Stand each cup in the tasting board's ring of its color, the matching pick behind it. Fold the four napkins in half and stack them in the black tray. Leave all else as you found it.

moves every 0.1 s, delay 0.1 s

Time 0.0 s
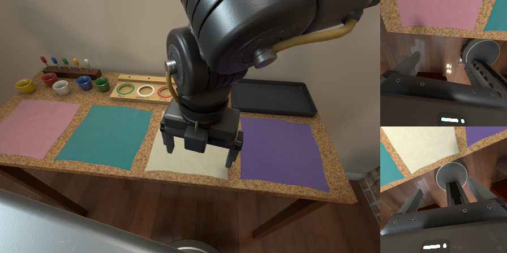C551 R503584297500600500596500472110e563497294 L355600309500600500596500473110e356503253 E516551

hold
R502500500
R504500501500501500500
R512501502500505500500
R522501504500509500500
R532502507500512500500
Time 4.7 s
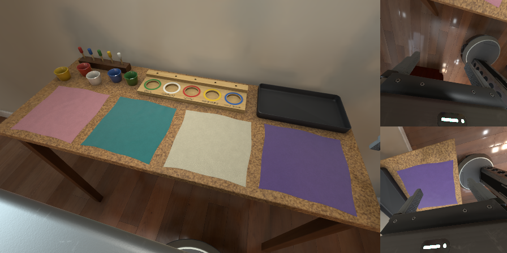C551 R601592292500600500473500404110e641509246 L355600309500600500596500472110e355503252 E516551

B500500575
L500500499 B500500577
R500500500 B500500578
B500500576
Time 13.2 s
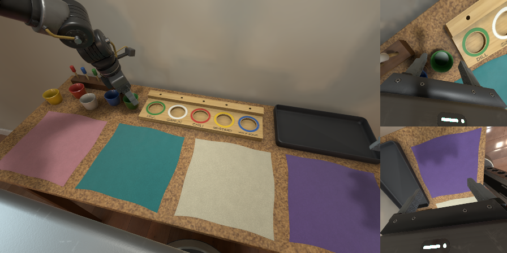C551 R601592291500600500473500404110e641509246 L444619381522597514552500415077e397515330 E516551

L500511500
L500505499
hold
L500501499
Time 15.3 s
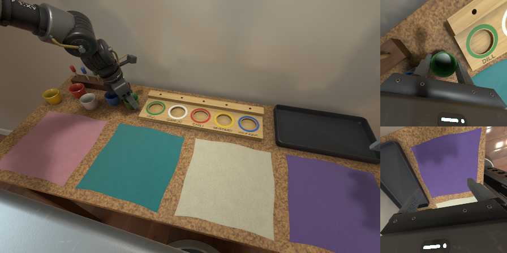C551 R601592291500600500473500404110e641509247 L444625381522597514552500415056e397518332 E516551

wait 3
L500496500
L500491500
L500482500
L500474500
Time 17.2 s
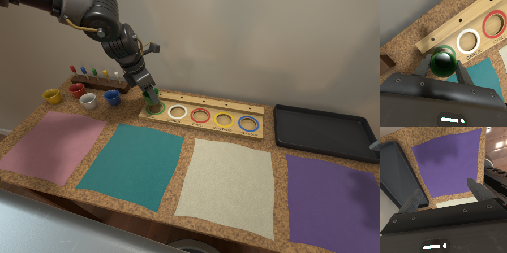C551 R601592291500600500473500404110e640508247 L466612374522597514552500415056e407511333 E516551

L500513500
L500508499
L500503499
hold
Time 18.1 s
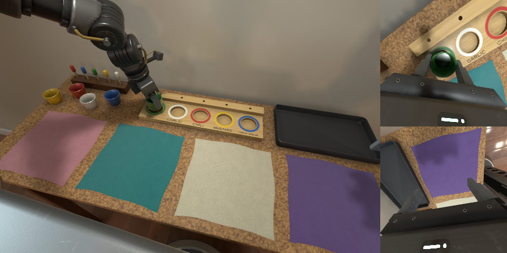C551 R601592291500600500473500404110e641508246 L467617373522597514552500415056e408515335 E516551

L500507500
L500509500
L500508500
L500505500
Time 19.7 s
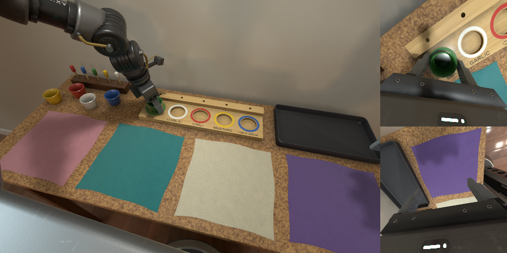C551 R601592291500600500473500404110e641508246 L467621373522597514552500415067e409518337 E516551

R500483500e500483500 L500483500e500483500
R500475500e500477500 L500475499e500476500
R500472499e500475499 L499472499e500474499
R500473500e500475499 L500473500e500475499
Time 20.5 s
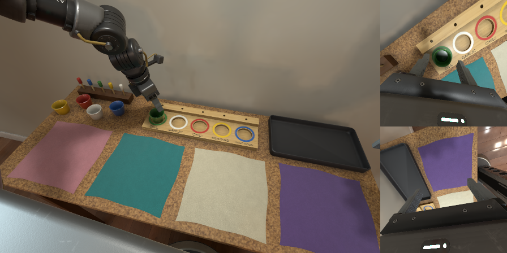C551 R601590291500600500473500404110e641508246 L467620373522597514552500415067e408517336 E516551

hold
hold
hold
hold
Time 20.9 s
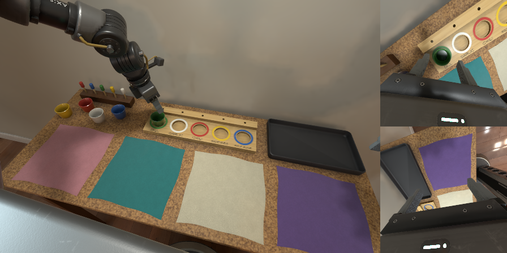C551 R601592291500600500473500404110e641509247 L467622373522597514552500415067e409518337 E516551

hold
L498499498
L495498497
L489495494
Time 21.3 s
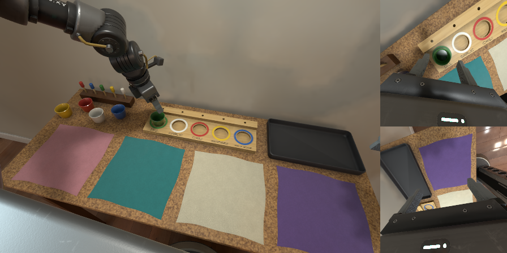C551 R601592291500600500472500404110e641509247 L467621373522597514552500415067e408518337 E516551

L482492490500500500504
L474489485
L469487482499500500507
R499500499 L466486481
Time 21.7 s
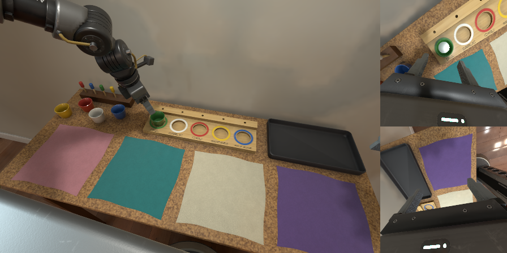C551 R601592291500600500473500404110e641509246 L459618368522597514552500415074e401516333 E516551

L467486482
L471488484
L477491487
L485495491
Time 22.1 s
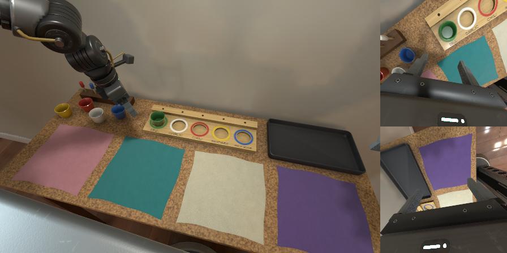C551 R601592291500600500473500404110e641509247 L446613362522597513552500415074e388513324 E516551

L492497496500499500503
hold
hold
hold
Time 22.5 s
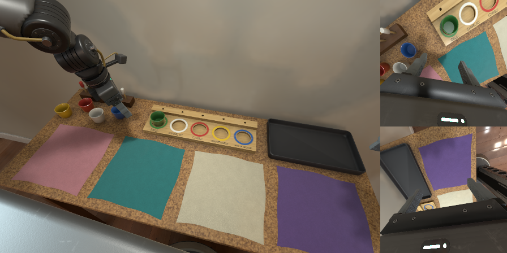C551 R601592291500600500472500404110e641509247 L443612360522597514553500415077e383513321 E516551

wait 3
L498499500500500501500
L494497502501499501500
L490495504502498501500
L485494505502496501500
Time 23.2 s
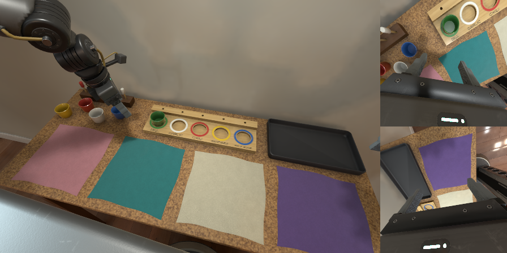C551 R601592291500600500473500404110e641509246 L442611360521597514553501415077e383513320 E516551

L480492507502495501500e492495490
L475491508503494502500e490493487
L472490508503493502500e488493485
L468489507503492502500e486495483
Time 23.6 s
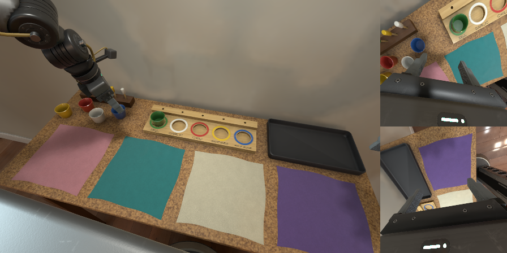C551 R601592291500600500473500404110e641509247 L435609363519596518559504419077e379511316 E516551

L465488507504491502500e485495480
L461487506504490502500e484496478
L459487504504490502500e483497477
R500499500 L458488503504489501500e481499475
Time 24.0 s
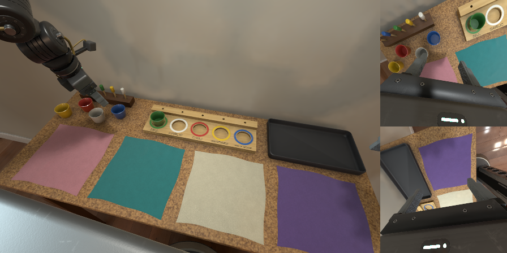C551 R601592291500600500472500404110e641509246 L421604366514596525568510427077e373509308 E516551

L457490500503488501500e480501474
L456492498503488500500e480504473
L456494496503488499500e480507473
L457497493502487499500e480510473
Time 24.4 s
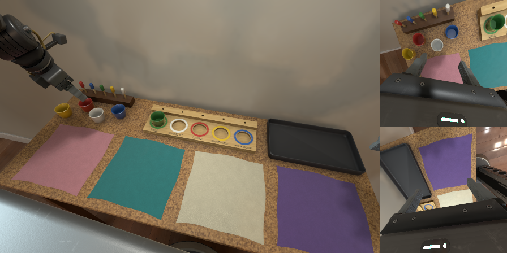C551 R601592291500600500473500404110e641509246 L405600367509595531577513438077e364510298 E516551

L460500491501487498500e481513474
L464504490501488497500
L467508489500489497500
L472512489500490496500
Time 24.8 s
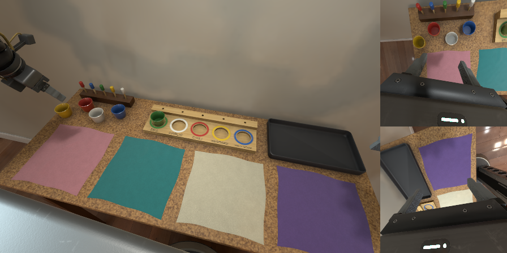C551 R601592291500600500472500404110e641508246 L387599363506593535588511454077e356516286 E516551

L477515489499491495500e484526482
L483518490499492495500e486530487
L489521491498493495500e488531490
L495523492498494495500e491531494
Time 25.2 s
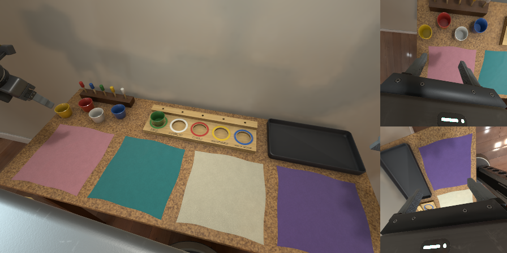C551 R601592291500600500473500404110e641509247 L377605359508593535594505466077e349526279 E516551

L501523495497496494500e493532499
L506522497497497494500e495531502
L510521500497499495500e497530506
L513521502497500496500e499527509
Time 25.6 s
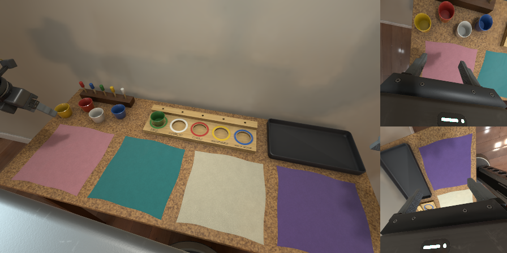C551 R601592291500600500473500404110e641509247 L377614357514593533596496472077e346538278 E516551

L517518504497501496500e501525514
L519516505497502497500e503522516
L521512508498503498500e505518517
L521510509498504499500e506517519
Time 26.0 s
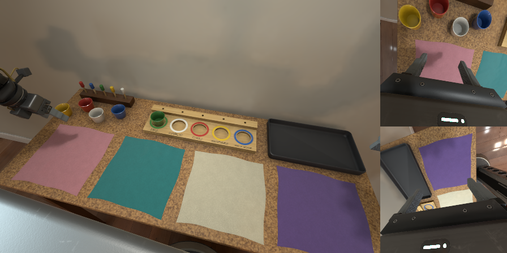C551 R601592291500600500472500404110e641508246 L383622358519594529595489471077e347549282 E516551

L521507510498504499500e507514519
Re500499500 L520503511499505500500e508508520
L518501511499505501500e508505520
L518498512499505502500e509502522
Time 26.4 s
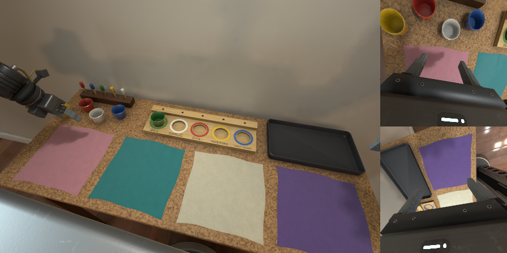C551 R601593291500600500473500404110e641509247 L391626362522594525593487466077e349555290 E516551

L516496512499505503500e509497521
L513495511500505503500e509496519
L511494510500504503500e508496516
L509493509500504504500e508495516
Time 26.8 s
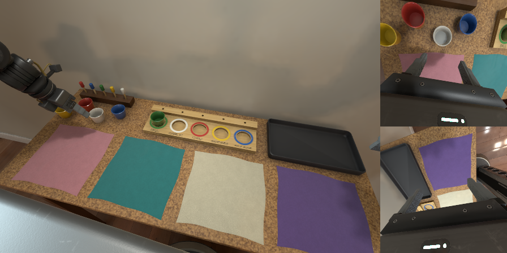C551 R601592291500600500473500404110e641508246 L397624366521595523591489461077e353554298 E516551

L507492509501503504500e507493513
L506491509501503504500e507491511
L505492508500503503500e506492511
L503492507500502503500e505493509
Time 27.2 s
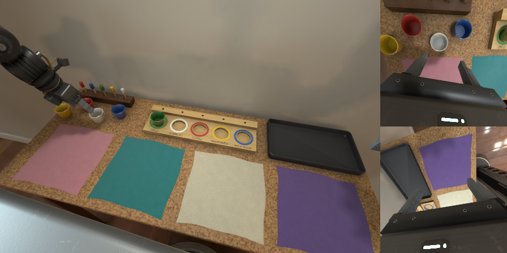C551 R601592291500600500473500404110e641508246 L401621370517596523589495455077e357551304 E516551

L502493505500502503500e504494507
L501494504501501503500e504493505
L501495503500501502500
L501496503500501501500
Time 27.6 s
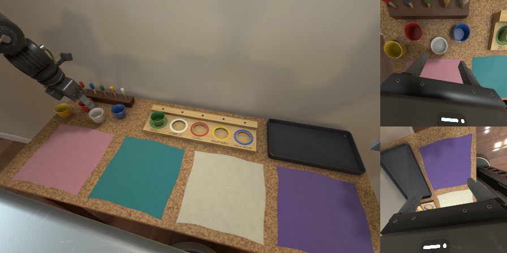C551 R601592291500600500473500404110e641508246 L401618372514596523588499453077e359548307 E516551

L501498502500501501500
hold
hold
hold
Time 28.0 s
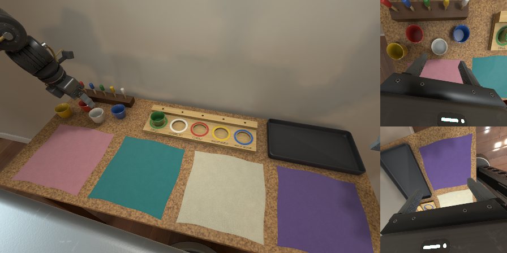C551 R601592291500600500473500404110e641508246 L402617373512597522588500452077e360548308 E516551

L500507504
L500516510
L500528517
L500535520
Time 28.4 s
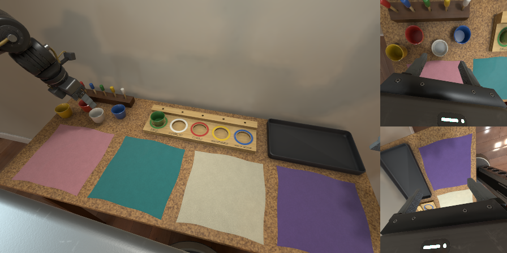C551 R601592291500600500473500404110e641508247 L402620375512597522588500452077e361549310 E516551

L500537516501499500500
L500533510
L500530503
L500528500
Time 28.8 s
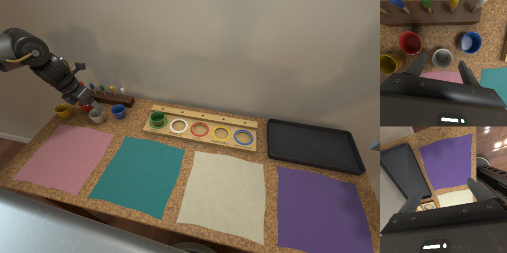C551 R601592291500600500473500404110e641508246 L402634381512597523588500453077e364553314 E516551

L500523499
L500516500
L500508500
L500503500
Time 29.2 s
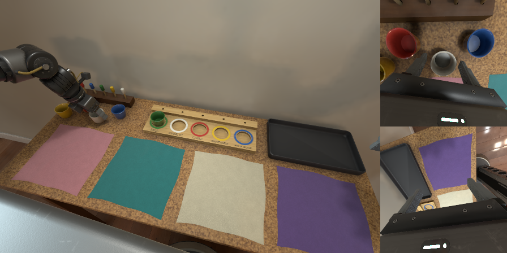C551 R601592291500600500473500404110e641508246 L402644382512597523588500453077e365557315 E516551

hold
hold
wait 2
L500500500500500500496
hold
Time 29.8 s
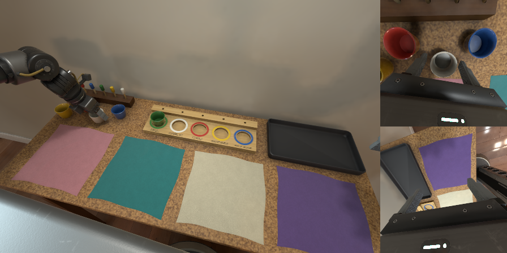C551 R601592291500600500473500404110e641508246 L402644382512596523588500453077e365557315 E516551

hold
L500500499500500500496
L500500499500500500496
L500500500500500500496
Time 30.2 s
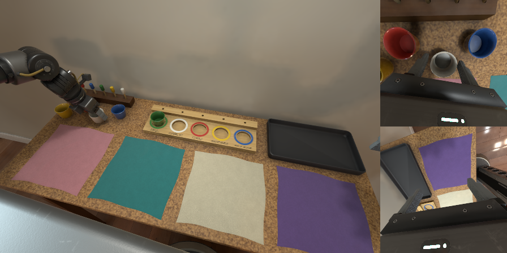C551 R601592291500600500473500404110e641508247 L402644382512596523588500453071e365557315 E516551

L500499500500500500496
L500499500500500500496
L500500500500500500496
L500500500500500500496
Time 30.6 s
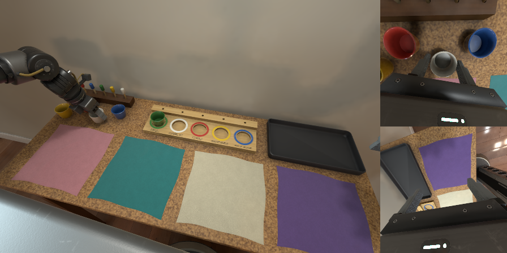C551 R601592291500600500473500404110e641508246 L402644382512596523588500453063e365557315 E516551

L500500500500500500496
L500500500500500500496
L500500500500500500496
hold
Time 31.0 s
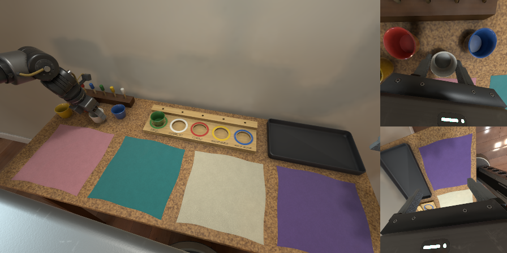C551 R601592291500600500473500404110e641508247 L402644382512596523588500453056e365557315 E516551

hold
L500500500500500500496
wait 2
L500493500
L500485500e498491498
L500475500e498487499
L500467499
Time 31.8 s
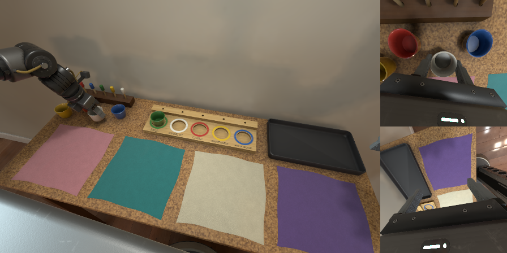C551 R601592291500600500472500404110e641508246 L402641382512596523588500453056e365556315 E516551

L501464499
L505466499
L517475498500502500500
L530486496499503500500
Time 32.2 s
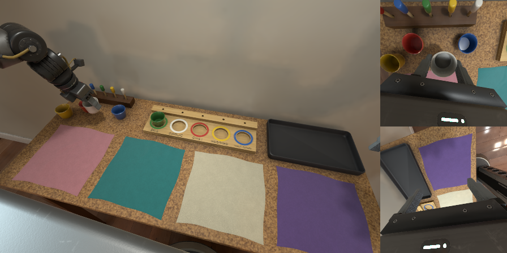C551 R601593291500600500473500404110e641509247 L403627382512596524588500453056e364552314 E516551

L541495494499504500500
L546498494500504500500
L547500493500504500500e518497518
L547500493500504500500e519496519
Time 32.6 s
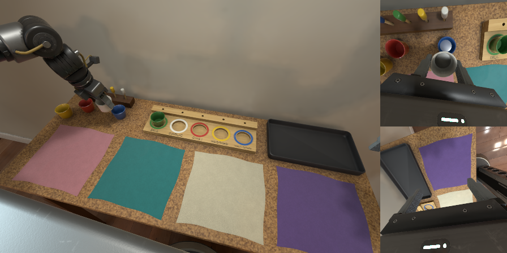C551 R601593291500600500473500404110e641509247 L420625379513597522585500448056e369551319 E516551

L546500493500504500500e522498520
L547500493500504500500e525499521
L547500493500505500500e527498521
L546500493500505500500
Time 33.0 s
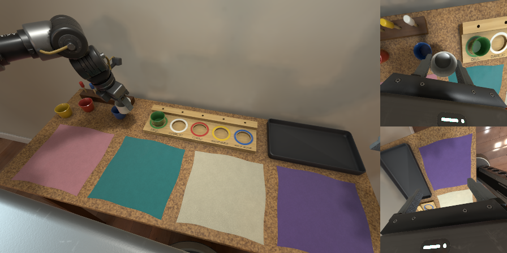C551 R601592291501600500473500404110e641508246 L439625376514597522582501443056e378549327 E516551

L546500492500504500500
L546500492500504499500
L547500493500504499500e533490518
L547499493500504500500e536488518
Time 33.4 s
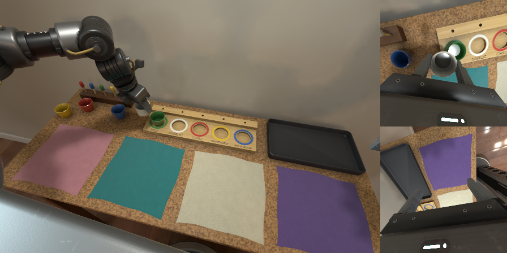C551 R601592291500600500473500404110e641508246 L457625373516596521579500438056e390549335 E516551

L547499493500504500500e539490517
L547499492499504500500e540498516
L546500493500504500500e540501514
L543502494500504500500e537500511
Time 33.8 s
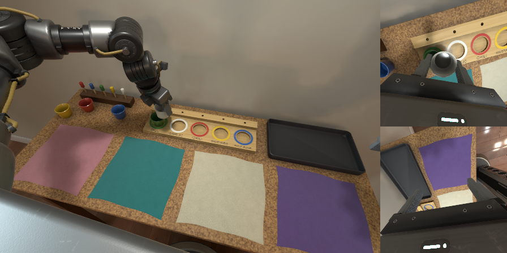C551 R601593291500600500473500404110e640509247 L476625370517597519575500434056e405546342 E516551

L532509495500503500500
L519515497
L507522499500501499500
L501525500
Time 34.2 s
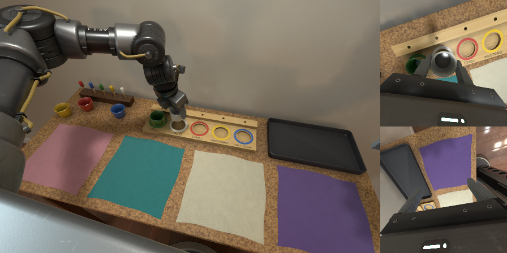C551 R601591291500600500472500404110e640508246 L487627369517597519573500432056e417546346 E516551

L499521500
L500515500
hold
L500502499
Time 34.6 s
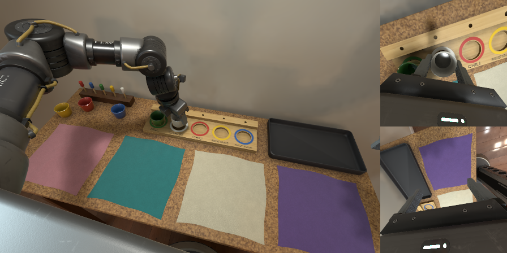C551 R601591291500600500473500404110e641508246 L488636368518597519573500431056e418552346 E516551

hold
hold
hold
L500500500
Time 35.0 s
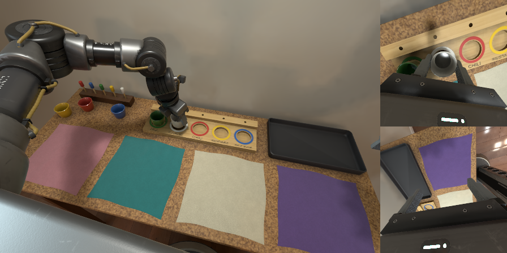C551 R601591291500600500473500404110e641508246 L488637368518597519573500431056e418553346 E516551

L500501500
L500504500
L500507500
L500508500
L500507500
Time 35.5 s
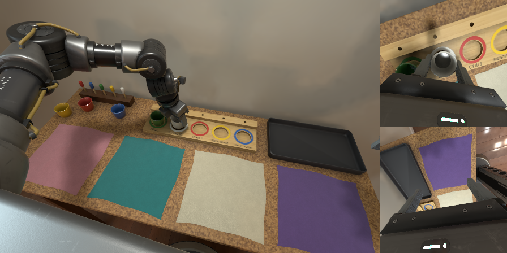C551 R601591291500600500473500404110e640508246 L488638368518597519572500431056e418554346 E516551

L500505500
hold
L500501500
hold
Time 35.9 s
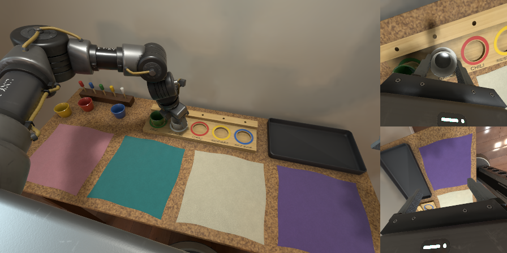C551 R601591291500600500473500404110e640508246 L488640369518597519573500431056e418555346 E516551

hold
L500500500500500500511
hold
hold
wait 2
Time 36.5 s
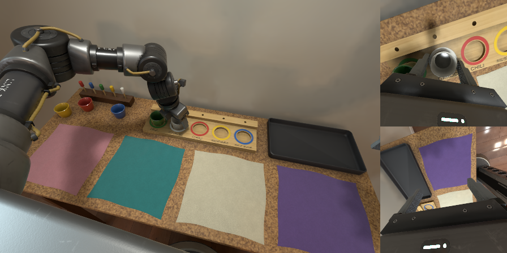C551 R601591291500600500473500404110e640508246 L488640369518597519573500431067e418555346 E516551

hold
L499494499
L499486500
L500474500
L499467500
L492469501500499501500e492476498
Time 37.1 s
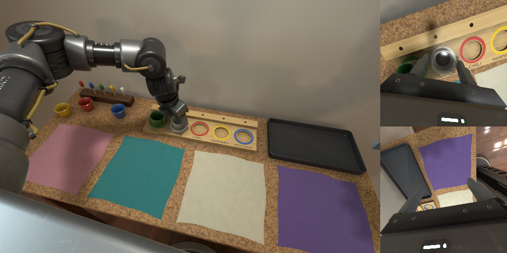C551 R601591291500600500473500404110e641508246 L488635368518596519573500431067e418552346 E516551

L483476505500498501503
L471487509500498500500
L460497511500497500500
L454500513500497500500
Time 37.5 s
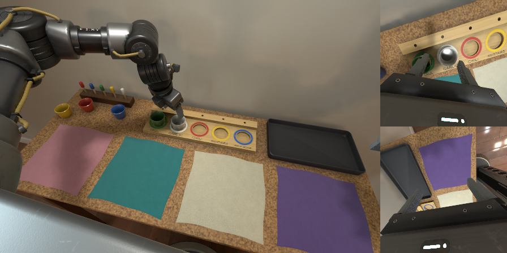C551 R601592291500600500473500404110e640508247 L481626370517597519574500433070e412546344 E516551

L454501513500497500500
L454501513500496500500
L455501512500496500503e469498485
L455501512500496500500
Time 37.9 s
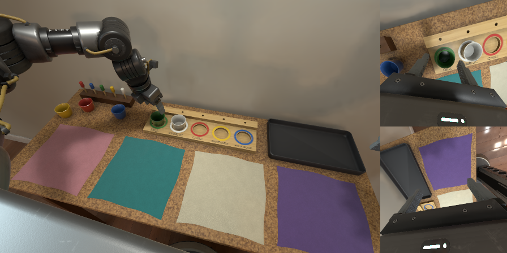C551 R601592291500600500473500404110e641508246 L463627376517597520577500436070e397547339 E516551

L453500513500496500505
L453501513500496500500
L454501513500497500500
L454501513500497500500
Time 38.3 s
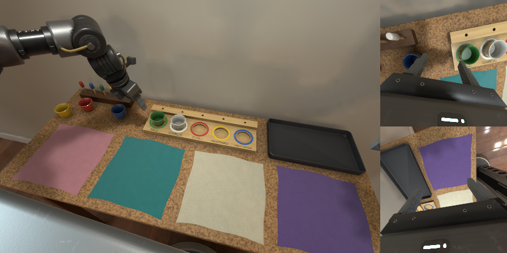C551 R601592291500600500473500404110e641508246 L445627381516596521580500440075e385547332 E516551

L456502512500496500500
L464506510
L474512507500498501503
L485520504e496505498
